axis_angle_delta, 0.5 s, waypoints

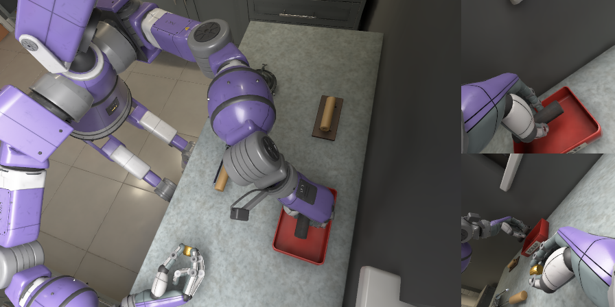R 530 -226 65, -22 98 0, 96 22 -18, 13, tips 15 32 124, 24 59 125, 6 62 125, -10 43 56. L 711 -37 79, 0 0 -100, -98 -21 0, 18, tips 16 -29 124, 22 -62 126, 4 -62 126, -13 -61 121. Base. Camera 714 -174 633, -35 30 -89, 84 52 -16

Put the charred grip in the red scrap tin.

right gripper: 0.0; thumb: 0.1 1.7 -0.5; index: -0.2 -0.9 -0.3; middle: 0.0 -0.9 -0.4; ring: 0.0 0.0 0.0
left position: 0.0 -0.1 -5.4; rotation: 0.20 0.14 -0.97 2.0; gripper: 0.4; thumb: 0.0 -1.4 -0.4; index: -0.1 0.6 -0.1; middle: 0.0 0.5 -0.2; ring: -0.1 0.2 -0.1
base: 0.0 0.0 0.0
